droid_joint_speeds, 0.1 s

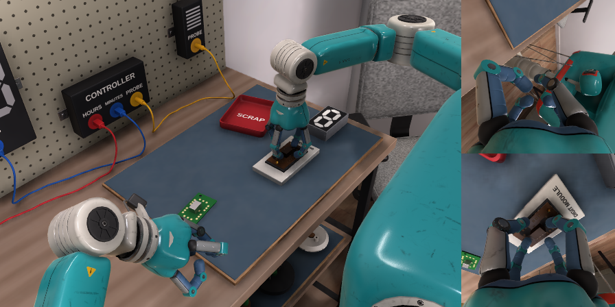R joints 68 55 -58 112 -97 95 73, 432 -212 49, 0 1 -100, -100 8 0, 38, tips 0 -27 123, 25 0 123, 0 25 123, -26 0 123. L joints 48 61 -31 118 -60 81 -9, 340 160 137, -32 -67 -67, 44 -73 52, 6, tips 0 0 123, 20 0 91, 0 -19 91, -20 0 91. Torso joints 356. Base. Camera 44 480 696, 48 -60 -64, -80 -60 -3

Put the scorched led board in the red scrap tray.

[0.00, 0.00, 0.00, 0.00, 0.00, 0.00, 0.00, 0.86, 0.000, 0.085, -0.030, -0.125, 0.000, -0.040, 0.000, -0.113, -0.040, 0.115, 0.000, -0.040, 0.00, 0.00, 0.00, 0.00, 0.00, 0.00, 0.00, 0.95, 0.000, 0.000, 0.000, 0.000, 0.000, 0.000, 0.000, 0.000, 0.000, 0.000, 0.000, 0.000, 0.000, 0.000, 0.000, 0.00]
